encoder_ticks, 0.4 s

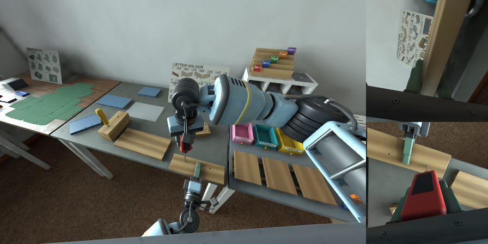R joints 109 18 -84 99 -95 95 70, 463 -27 961, 1 0 -100, -19 98 0, 42. L joints 27 2 -61 88 -90 -43 4, 441 -91 794, 95 -30 1, 1 0 -100, 16. Torso joints 432. Base. Head -3 45. Camera 181 -4 1345, 71 -4 -70, -5 -100 0
3287,2248,1096,3171,971,3134,2840,42,2358,2070,1357,3044,1027,1558,2097,16,432,0,0,2048,2014,2555

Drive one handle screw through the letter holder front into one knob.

3281,2248,1092,3170,968,3130,2840,32,2358,2070,1358,3045,1028,1559,2094,0,432,0,0,2048,2014,2555
